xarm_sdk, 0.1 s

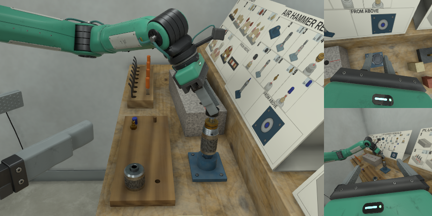R 470 -142 352, 58 81 -7, 81 -59 0, 110. L 733 170 195, 54 -17 -83, -29 -96 1, 32. Base. Camera 587 -391 498, 4 88 -48, 100 -3 1
right.set_servo_cartesian([469.7, -142.2, 352.1, -177.2, -85.9, 51.3])
right.set_gripper_position(850)
left.set_servo_cartesian([732.9, 169.6, 195.2, 179.6, -34.3, -16.9])
left.set_gripper_position(247)
base.move(0.0, 0.0, 0.0)

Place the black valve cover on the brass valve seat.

right.set_servo_cartesian([469.7, -142.1, 352.0, -177.6, -85.9, 51.7])
left.set_servo_cartesian([734.0, 169.6, 189.6, 179.9, -34.2, -16.8])
left.set_gripper_position(172)
base.move(0.0, -0.1, 0.0)
